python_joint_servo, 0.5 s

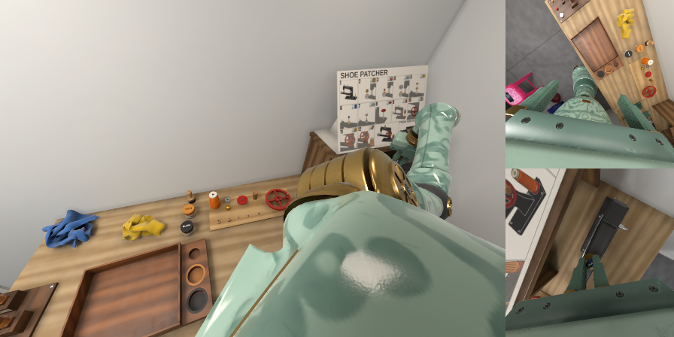R joints -43 39 109 69 79 -122 47, -147 -787 1032, -1 -26 -96, -99 10 -1, 13. L joints 139 12 -100 77 -91 125 -160, 410 38 1367, 0 0 -100, 0 -100 0, 110. Torso joints 406. Base. Head -60 42. Camera 86 -73 1450, 37 -64 -67, -87 -50 0
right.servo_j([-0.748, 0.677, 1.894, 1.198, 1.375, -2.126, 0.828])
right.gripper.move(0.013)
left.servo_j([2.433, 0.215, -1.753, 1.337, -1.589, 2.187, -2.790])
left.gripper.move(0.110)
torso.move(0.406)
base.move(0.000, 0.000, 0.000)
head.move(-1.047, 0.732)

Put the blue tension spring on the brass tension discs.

right.servo_j([-0.740, 0.676, 1.877, 1.184, 1.354, -2.100, 0.810])
right.gripper.move(0.024)
left.servo_j([2.433, 0.214, -1.753, 1.336, -1.589, 2.187, -2.790])
